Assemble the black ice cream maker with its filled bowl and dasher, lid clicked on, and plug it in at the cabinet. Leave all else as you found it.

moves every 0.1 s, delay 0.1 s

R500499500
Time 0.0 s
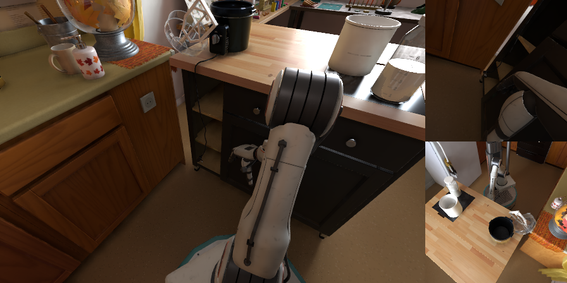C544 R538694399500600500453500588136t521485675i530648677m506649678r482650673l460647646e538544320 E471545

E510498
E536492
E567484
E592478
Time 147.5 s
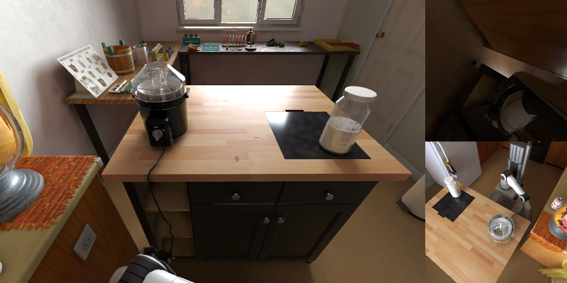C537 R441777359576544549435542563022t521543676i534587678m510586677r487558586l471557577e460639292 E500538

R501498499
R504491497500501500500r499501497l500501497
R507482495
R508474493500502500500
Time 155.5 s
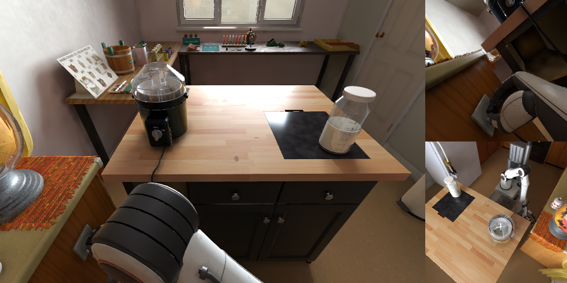C537 R402667331404525512510490599022t522543676i534587678m510585677r485561580l469559572e483559283 E500538

R492499500
Rt504541484i497481493m498483492
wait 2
R492499500
R490499500
R488499500
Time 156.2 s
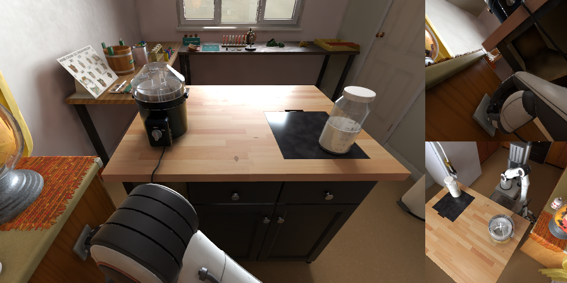C537 R401667331404525512510490599022t521543676i534586677m509585677r485561580l469559572e483559282 E500538

R487499500501500500500
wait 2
R486499501
R485499501
hold
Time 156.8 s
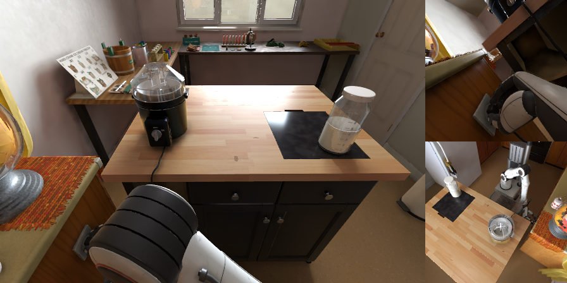C537 R400667331404525513510490599021t521543676i534586677m509585677r485561580l469559572e483559282 E500538

hold
R490499501
R495499501
R500499501
R503499500
R503499500
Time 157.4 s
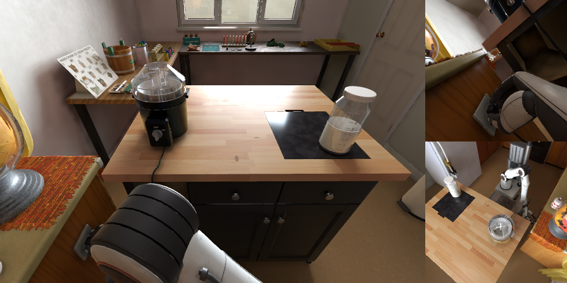C537 R402667331404525512510490599022t521543676i534586677m509585677r485561580l469559572e484559282 E500538

R503499500
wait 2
R501500499t502521494i498490497m500491496
R500500498t500501500i500499500m500499500
Rt500499500i500501500m500501500
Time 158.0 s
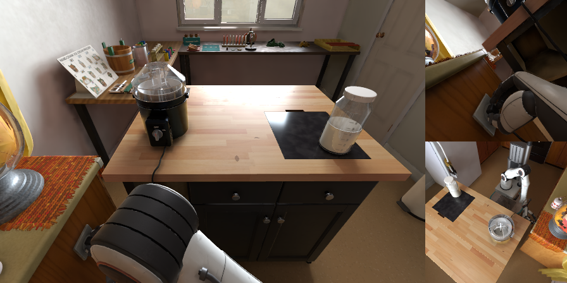C537 R402667331404525512510490599022t521543677i534587678m509585677r485561580l469559572e484559282 E500538

R502500499t500498500i500501500m500501500
R510499499i500501499m500501499
R519499499t500498499i500502499m500502499
R524497499t500494500i500508500m500509500r500499502l501498504
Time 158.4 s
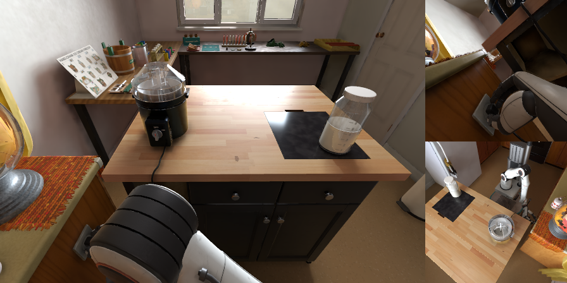C537 R403667330404525512510490599027t521540677i534590678m509588677r485561580l469559572e484558282 E500538

R523495499t500495500r501497509l500498504
R520492498i500505501r500499507l501497508
R515489497r500499504l500499505
R508492498r500500503l501499503
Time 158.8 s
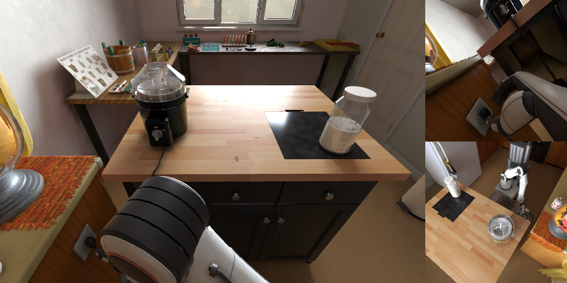C537 R413665330404525512510490599040t521535677i534597678m509596677r486558587l469557577e488555283 E500538

Rr500500503l501500502
R501500500t500501500r500500503l501500502
Rr500500503l501500502
R501499500r500500503l500500503
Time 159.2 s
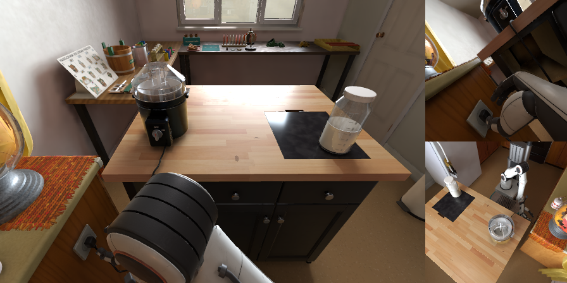C537 R415663329404525512510490599040t521535677i534597678m509597677r486559590l469556581e490554283 E500538

R500495500r500499502e500496500
R500488500r500499502e500489500
R501481500l501499501e500482500
R501476500e503477499
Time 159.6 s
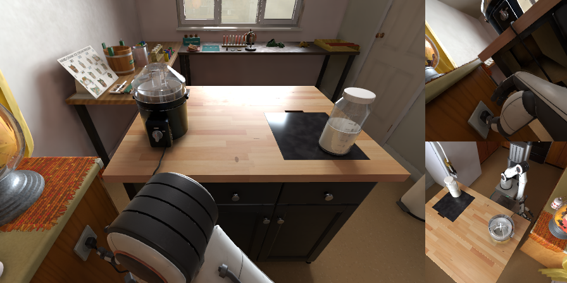C537 R415663329404525512510490599040t521536676i534597678m509597677r486558593l469556584e490554282 E500538

R501474500e504476498
R501475500e503477499
R501478500e500479500
R501479500e499480500
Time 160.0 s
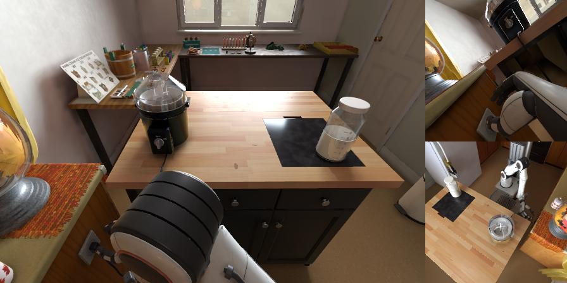C537 R415661329404525512510490599040t521536676i534597678m509597677r486557594l470555585e491551282 E500538

R501479500e499480500
R501480499e498480500
R501480499e498481501
R500481500e497482501
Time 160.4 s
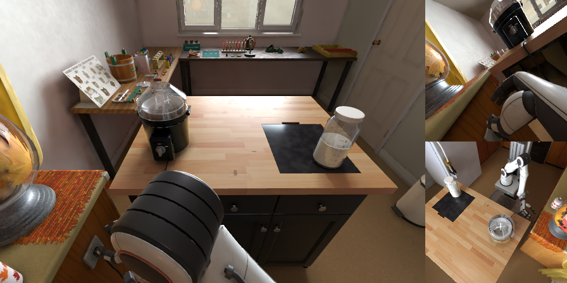C537 R415662329404525512510490599040t521536676i534597678m509597677r486557594l470555585e491551282 E500538

R500485500e494486503
Re495494502
R501498500
hold
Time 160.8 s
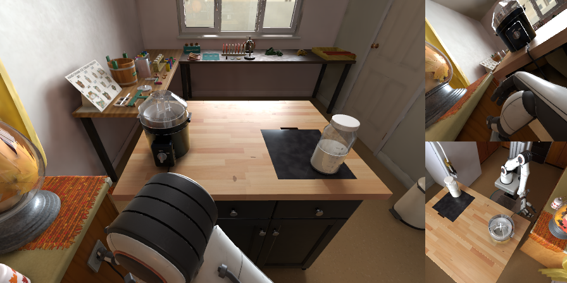C537 R415663329404525512510490599040t521536676i534597678m509597677r486557594l470555585e489554283 E500538

hold
hold
hold
hold
